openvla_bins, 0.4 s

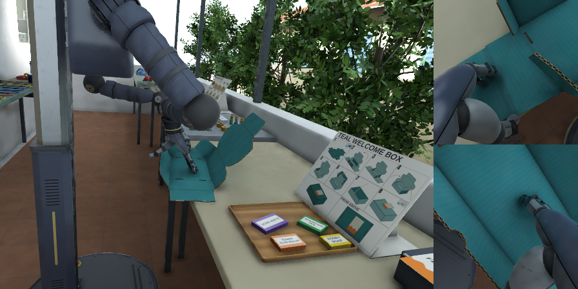R -183 79 1085, -48 87 6, 76 38 52, 96, tips 17 -31 114, 27 144 97, 7 161 92, -18 145 97, -40 123 85. L -207 6 1339, -24 97 1, -96 -24 -16, 75, tips 17 -36 123, 19 -122 116, 4 -129 120, -14 -122 116, -32 -112 97. Base. Camera 1234, 11 -95 -28

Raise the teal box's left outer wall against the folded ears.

127 129 125 130 122 126 255 128 128 128 128 128 128 128 128 128 128 128 128 128 128 128 121 127 125 129 124 126 159 128 128 128 128 128 128 128 128 128 128 128 128 128 128 128 128 128 128
